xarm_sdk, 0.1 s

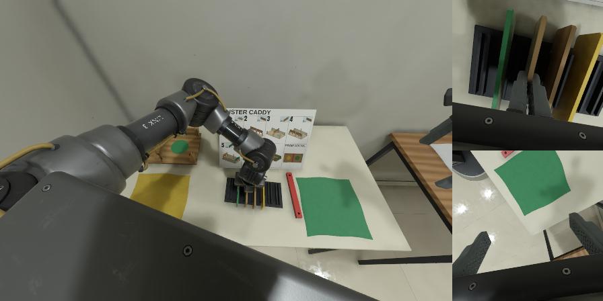R 461 -345 440, 0 0 -100, 100 -1 0, 110. L 428 40 66, 19 4 -98, 24 -97 0, 5. Head 20 55. Camera 118 25 753, 54 20 -82, 34 -94 0
right.set_servo_cartesian([461.1, -344.8, 439.9, -179.8, 0.0, 89.7])
right.set_gripper_position(850)
left.set_servo_cartesian([428.3, 40.0, 66.0, 179.8, -11.5, 13.9])
left.set_gripper_position(37)
head.move(20.0, 54.9)

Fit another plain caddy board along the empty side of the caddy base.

right.set_servo_cartesian([460.9, -344.9, 440.0, -179.8, 0.0, 89.7])
left.set_servo_cartesian([429.1, 41.2, 104.8, 179.8, -11.5, 13.9])
left.set_gripper_position(0)
